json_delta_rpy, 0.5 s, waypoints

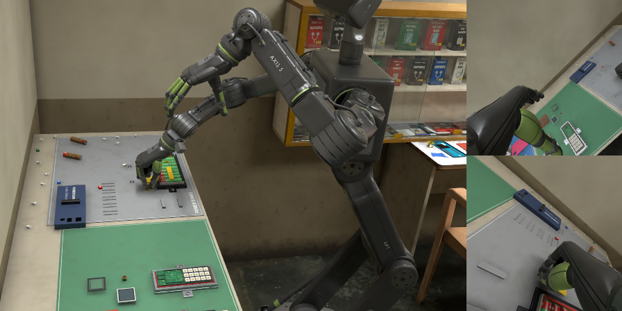R 575 -53 19, 0 -1 -100, 99 10 0, 0, tips 15 41 124, 17 52 126, 7 44 68, -10 41 61, -21 40 55. L 445 310 412, 0 0 -100, -100 0 0, 96, tips 15 12 123, 21 -106 124, 4 -106 125, -13 -107 122, -28 -104 102. Base. Camera 479 1446 840, -10 -90 -43, -99 7 7

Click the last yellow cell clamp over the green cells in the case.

{"right": {"position": {"x": -0.5, "y": 35.2, "z": -2.0}, "rotation": {"roll": 0.0, "pitch": 0.1, "yaw": 0.0}, "thumb": {"thumb_x": 0.5, "thumb_y": 4.1, "thumb_z": -1.3}, "index": {"index_x": 0.2, "index_y": -3.2, "index_z": -1.0}, "middle": {"middle_x": 0.0, "middle_y": -0.5, "middle_z": 0.3}, "ring": {"ring_x": -0.1, "ring_y": 0.0, "ring_z": 0.1}, "little": {"little_x": 0.2, "little_y": -0.4, "little_z": 0.4}}, "left": {"position": {"x": 0.5, "y": 0.4, "z": 0.2}}, "base": {"forward": -0.1, "left": -0.2, "turn_left": 0.0}}
